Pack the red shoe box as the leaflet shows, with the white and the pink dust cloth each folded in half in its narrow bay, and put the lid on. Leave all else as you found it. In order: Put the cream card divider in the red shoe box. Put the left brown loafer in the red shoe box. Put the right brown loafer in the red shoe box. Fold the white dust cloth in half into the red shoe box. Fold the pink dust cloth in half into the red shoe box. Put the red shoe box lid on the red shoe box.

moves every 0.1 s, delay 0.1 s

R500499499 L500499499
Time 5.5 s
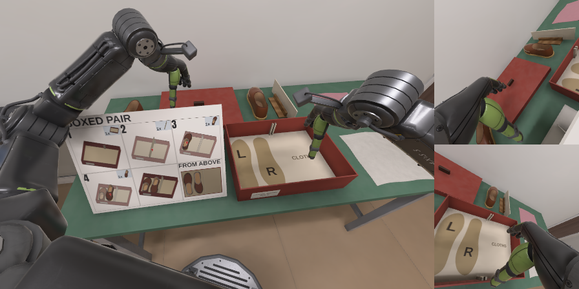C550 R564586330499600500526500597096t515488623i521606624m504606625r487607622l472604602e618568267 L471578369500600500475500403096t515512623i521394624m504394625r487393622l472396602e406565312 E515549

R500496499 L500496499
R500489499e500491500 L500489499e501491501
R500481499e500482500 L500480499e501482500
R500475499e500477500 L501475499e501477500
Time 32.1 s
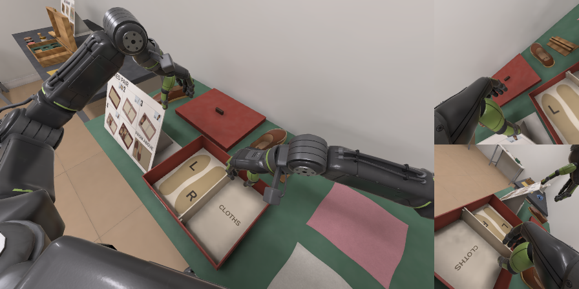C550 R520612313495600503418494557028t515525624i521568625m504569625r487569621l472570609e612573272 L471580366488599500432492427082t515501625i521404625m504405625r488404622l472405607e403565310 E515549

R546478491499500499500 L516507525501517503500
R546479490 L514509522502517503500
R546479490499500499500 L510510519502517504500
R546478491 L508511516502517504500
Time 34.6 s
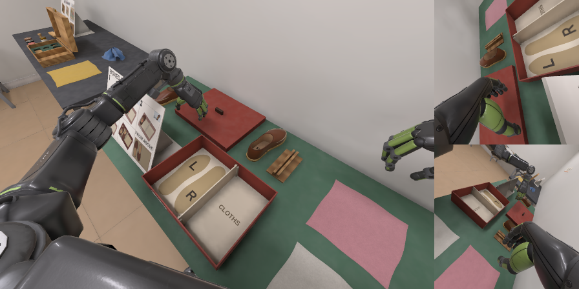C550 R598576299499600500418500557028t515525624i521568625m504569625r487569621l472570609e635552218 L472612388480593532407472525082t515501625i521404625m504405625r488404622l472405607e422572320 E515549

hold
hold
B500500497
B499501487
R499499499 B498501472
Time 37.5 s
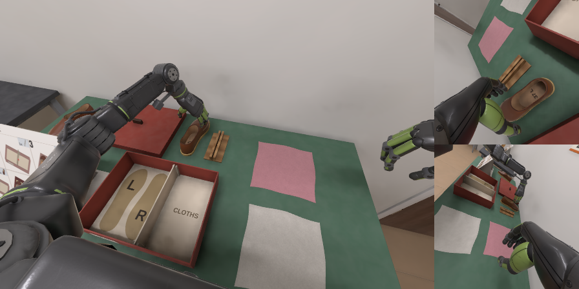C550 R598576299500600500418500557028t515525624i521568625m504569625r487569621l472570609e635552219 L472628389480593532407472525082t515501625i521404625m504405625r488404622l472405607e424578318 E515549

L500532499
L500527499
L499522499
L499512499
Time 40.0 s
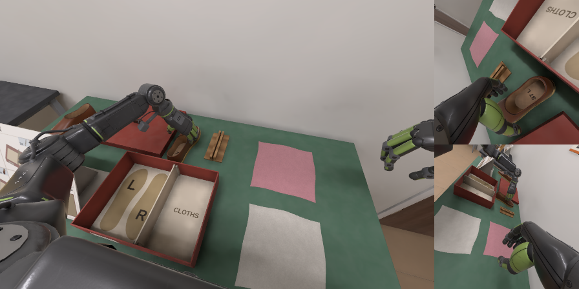C550 R598576299500600500418500557028t515525624i521568625m504569625r487569621l472570609e635552219 L462633373480593532407471525082t515501625i521404625m504405625r488404622l472405607e407581308 E515549

L500522499
L499518499
L499510499
hold
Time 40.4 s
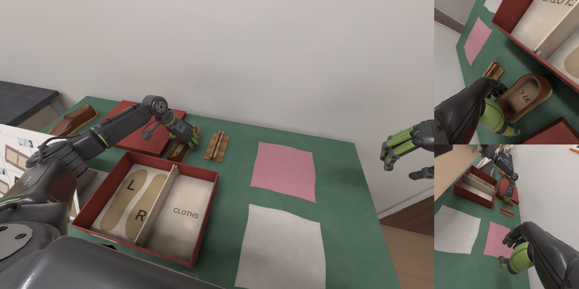C550 R598576299500600500418500557028t515525624i521568625m504569625r487569621l472570609e635552219 L461643373480593532408471525082t515501625i521404625m504405625r488404622l472405607e408586306 E515549

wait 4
L500499499
hold
hold
hold
Lt500489500i500512500m500512500r500512500l500511502
Ll500512502
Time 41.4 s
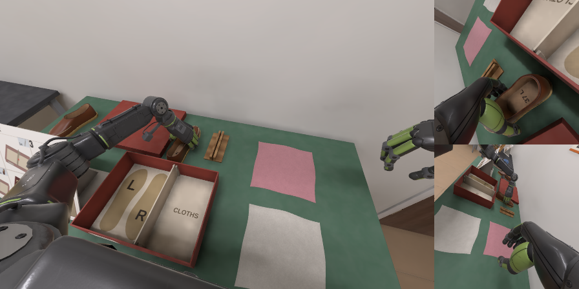C550 R598576299500600500418500557028t515525624i521568625m504569625r487569621l472570609e635552219 L462643373480593532408471525078t515500625i521407625m504407625r488406622l472407608e408586306 E515549

Lt500490500i500512500m500512500r500512500l500511502
Lt500491500i500512500m500512500r500503500l500506500
Lt500495500i500503500m500502500r500501500l500502500
Lt501475497i500510499m500505499r500503500
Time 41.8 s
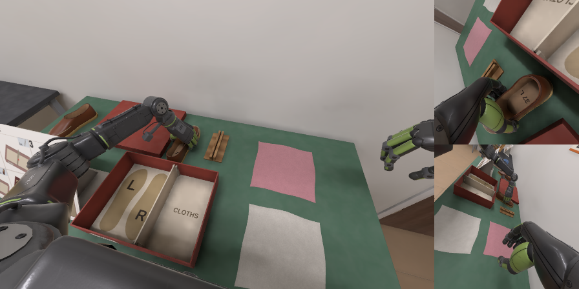C550 R598576299500600500418500557028t515525624i521568625m504569625r487569621l472570609e635552219 L462643373480593532408472525059t515493625i521419626m504418626r488415622l472419609e408586306 E515549

L499498500t503457490i499518497m500508497r500505500
Lt503453487i499522496m500512497r500506499
L500493499t504453486i499526495m500516497r500507499l500502500
L500481499i500527494m500517496l500504500
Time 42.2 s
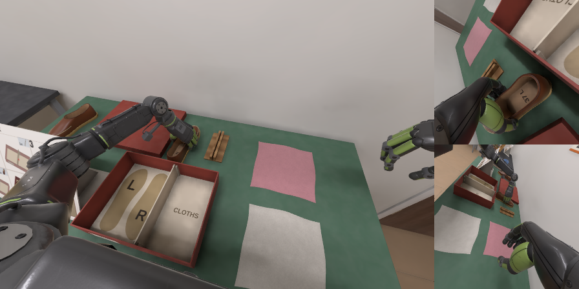C550 R598576299500600500418500557028t515525624i521568625m504569625r487569621l472570609e635552219 L462642373480593531408472526056t516488625i520418625m504416625r487415622l472419609e408585306 E515549

L500466500t503454485i500528494
L499453499t501454485m501517496r501507500
L495449493e489479502
L487454482500499500500
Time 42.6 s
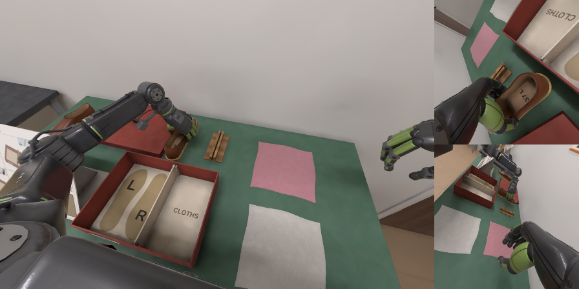C550 R598576299500600500418500557028t515525624i521568625m504569625r487569621l472570609e635552218 L462627373480593532408472525056t517488625i521418625m504417625r487415622l472422609e406581307 E515549

L477469471
L470486461500498500500
L466497456
L465500456500498500500
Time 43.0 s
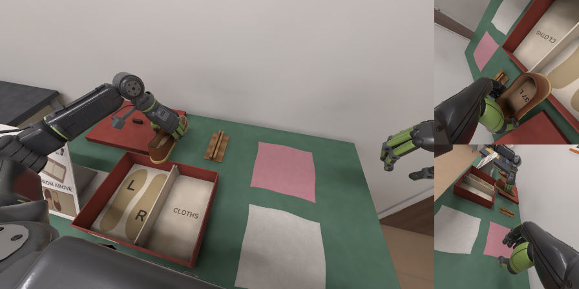C550 R598576299499600500418500557028t515525624i521568625m504569625r487569621l472570609e635552218 L451617359479593532407471523056t517488625i521418625m504417625r488415622l472422609e394574299 E515549

L465500456499498500500
L466500455499498499500
L466500455500498499500
L466499455500498500500t500454485
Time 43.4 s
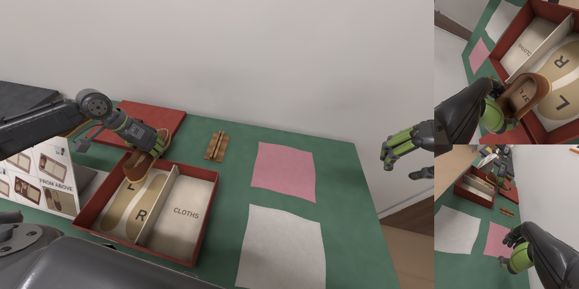C550 R598576299500600500418500557028t515525624i521568625m504569625r487569621l472570609e636552219 L437617340479593531406472521056t517488625i521418625m504417625r488415622l472422609e378561280 E515549

L466499456500498500500e491444457
L466499456500498500500e498448457
L468499459500497500500
L473499463
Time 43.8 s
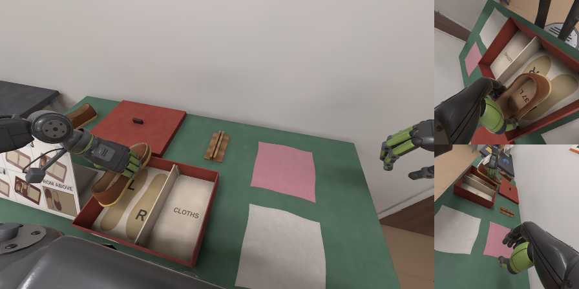C550 R598576300500600500418500557028t515525624i521568625m504569625r487569621l472570609e636552219 L422618321478593530406471518056t516489625i521418625m504417625r488415622l472422609e373536260 E515549

L481498474500499500500
L491499488
hold
L500499501
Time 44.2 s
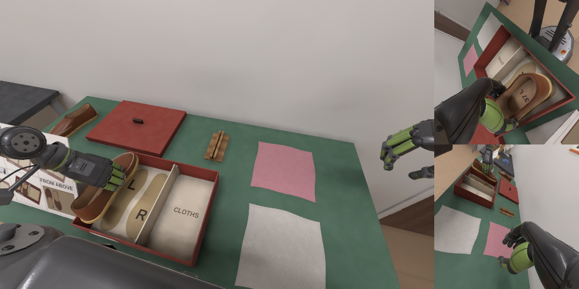C550 R598576300500600500418500557028t515525624i521568625m504569625r487569621l472570609e636552220 L415618312477593530406471516056t516489625i521418625m504417625r488415622l472422609e375526250 E515549

hold
hold
L499508501502502497500
L498520502503503495500
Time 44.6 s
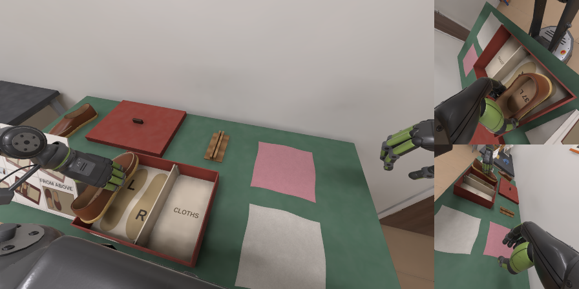C550 R598576300500600500418500557028t515525624i521568625m504569625r487569621l472570609e635552219 L415618312478593530406472517056t516489625i521418625m504417625r488415622l472422609e375526250 E515549

L499530502503503497500t500454485l501503500
L500536500
L500537499500500500500
L501532499
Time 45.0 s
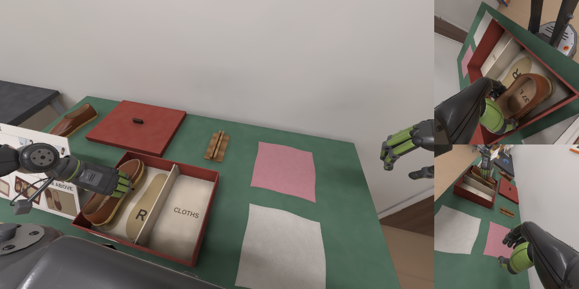C550 R598576300500600500418500557028t515525624i521568625m504569625r487569621l472570609e636552219 L415633313482593534405475519056t515489624i521418625m504417625r488415622l472423609e373532255 E515549

L501523499
L500514499
L500506498
hold
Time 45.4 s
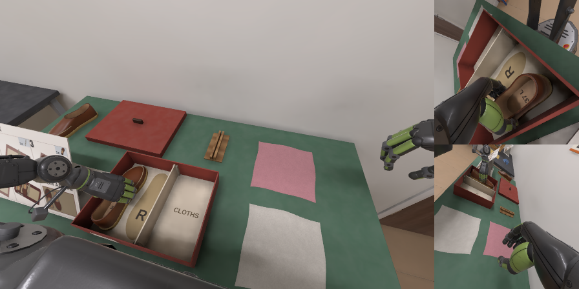C550 R598576300500600500418500557028t515525624i521568625m504569625r487569621l472570609e636552219 L415642313482593533405475519056t515489624i521418625m504417625r488415622l472423609e373538260 E515549

L500501499
hold
Rt500494500i500506500m500505500r500506500l500506500 Lt501464492i500520497m501512498r500505499l500501500
Rt500482500i500518500m500517500r500518500l500518500 L500501500t500487499i500507500m500504500r500502500
Rt500474500i500526500m500521501r501521501l499523498 Lt500501500i500499500m500499500r500499500l500499500
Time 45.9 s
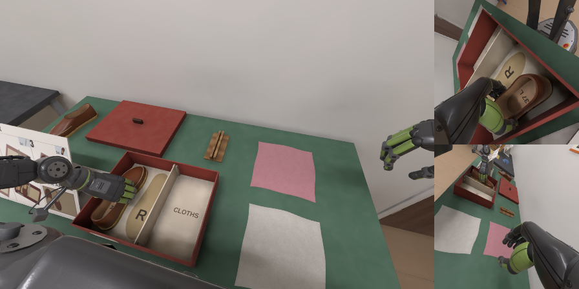C550 R598576300500600500418500557030t515525624i521569626m504569625r487570621l472572609e635552220 L415642313482592534405474519056t514489624i521419625m504417625r488415622l472423609e373538260 E515549

Rm500521500r501518501l501517498 Lt500503500i500497500m500497500r500497500l500497500
Rr500512500 Lt500504500i500495500m500495500r500495500l501497500
Rl501502499 Lt501510500i500488500m500488500r500489500l499484498
Rl500502499 Lt501507500i500491500m500493500r500494500l499484497
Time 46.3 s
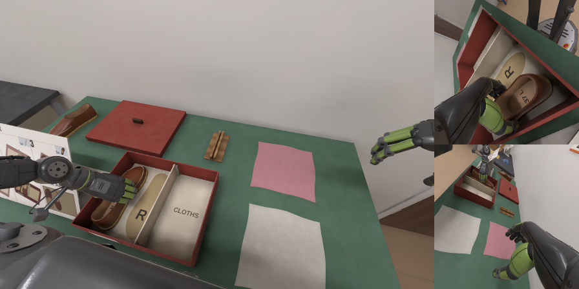C550 R598576300500600500418500557079t515500624i521595626m504594625r488593622l473594607e635552220 L415643313482592534405475519063t514493624i521415625m504414626r488412622l472420609e372539261 E515549

Li500498500m500499500r500500499l500490498
R498500501l500501500 L499497499r500504500l501499500
R488507511500502500500 L498487499m500503499r500503500l501500501
R477514523499505499500l500501500 L498473500l501501501
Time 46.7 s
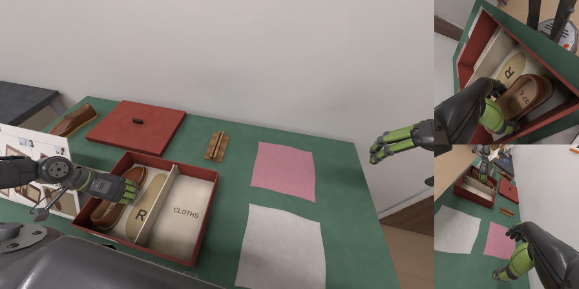C550 R598576300500600500418500557081t515499624i521595626m504595625r487596622l472596606e635552220 L415642313482593533405475519072t515496625i521409626m504409626r488408621l472406607e372539261 E515549

R470518530499506499500 L499460501
R466520534499506499500 L500451502
R465521535500507499500 L506447505498498499500t500505499
R466521534500507499500 L515450509496496497500t500499500
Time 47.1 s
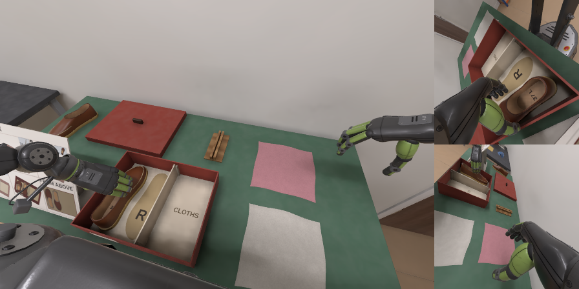C550 R586584312501600498423502563082t515499624i521595626m504595625r487596622l473596606e634556234 L415627314482592534405475519074t515499624i521410626m504410625r488409622l473407608e373531253 E515549

R467521534500507499500e487507541 L523454515494494496500t500497500
R467521535500507499500e484506542 L529458519493493495500
R467520535500507499500e482507540 L532462522492492494500
R466521535500507499500e479507540 L533463522492492494500
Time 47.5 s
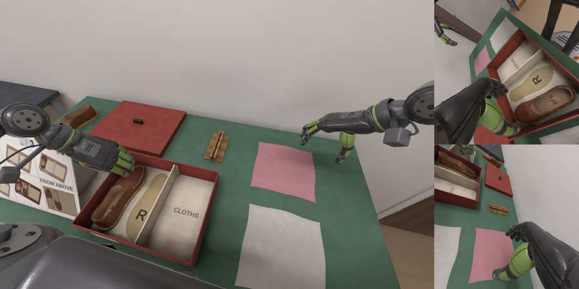C550 R571594328502600496430504571082t515499624i521595626m504595625r487596622l473596606e629559252 L424607320485596525403482513072t515497624i521410626m504410625r488409622l473407608e373531253 E515549

R466521535500507499500e476507539 L533462521492492494500
R467520534500507499500 L533462521492492494500
R467520534500507499500 L533462521492492494500
R468520534500507499500 L532463521493492495500
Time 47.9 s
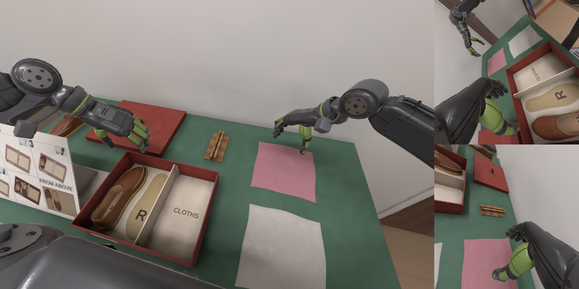C550 R556603343503600494438507578081t515499624i521595626m504595625r487596622l473596606e618563269 L439591329492599511400492502072t515497624i521410626m504410625r488409622l473407608e374545268 E515549

R468521534500507499500 L529467518494493495500
R468521534500507499500 L524473514495494496500
R470519531500506499500 L514484506497496498500
R475515525501505499500
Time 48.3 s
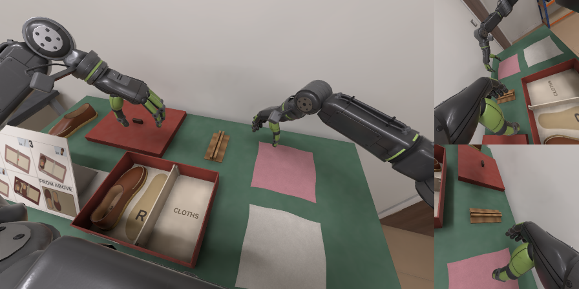C550 R541613357504600492446509584082t515499624i521595626m504595625r487596622l473596606e602566283 L451577337500600501400500492072t515497624i521410626m504410625r488409622l473407608e383562288 E515549

R486508513501503500500
L500499498
R503499500501501500500
hold
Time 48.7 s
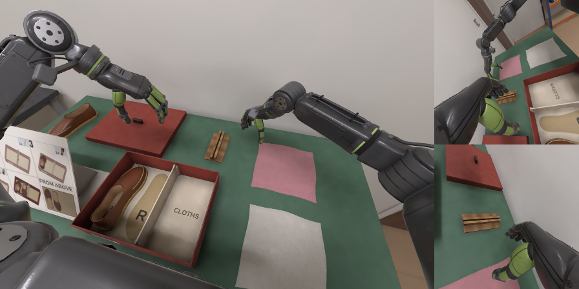C550 R534617364504600492450509586081t515499624i521595626m504595625r487596622l473596606e593568288 L452576337500600500400500490072t515497624i521410626m504410625r488409622l473407608e384563290 E515549

hold
hold
hold
R501498498
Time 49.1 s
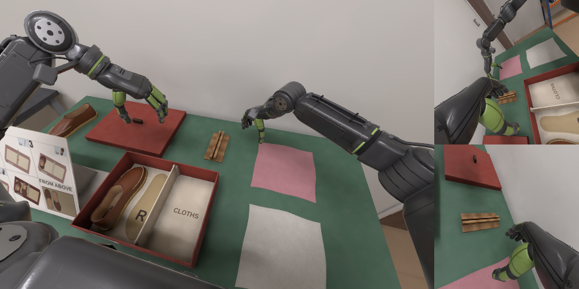C550 R534617365504600492451509587081t515499624i521595626m504595625r487596622l473596606e593568288 L452576337500600500400500490072t515497624i521410626m504410625r488409622l473407608e384563290 E515549

L501500497
hold
hold
hold
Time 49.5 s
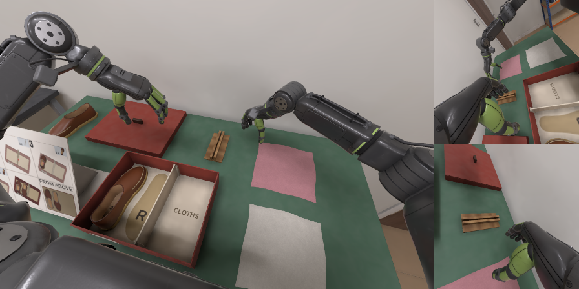C550 R534617365504600492451509587081t515499624i521595626m504595625r487596622l473596606e593568288 L452576337500600500400500490072t515497624i521410626m504410625r488409622l473407608e384563289 E515549

B500501501
B502505503
B504511506
B506517509
B508523511
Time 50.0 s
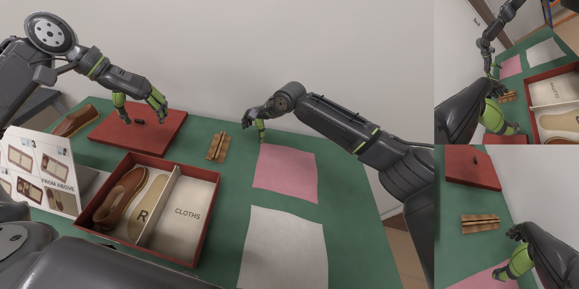C550 R533617365504600492451509587081t515499624i521595626m504595625r487596622l473596606e592568289 L452576337500600500400500490072t515497624i521410626m504410625r488409622l473407608e383563290 E515549

B510528514
L498499500 B511533518
B512538521
B513542522
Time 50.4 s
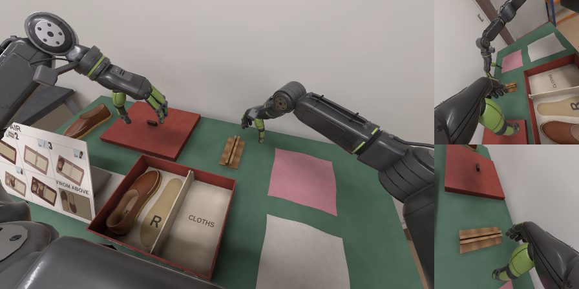C550 R534617365504600492451509587081t515499624i521595626m504595625r487596622l473596606e592568288 L452576337500600500400500490072t515497624i521410626m504410625r488409622l473407608e383563289 E515549

B515546524
B517550526
B517553528
B518556530
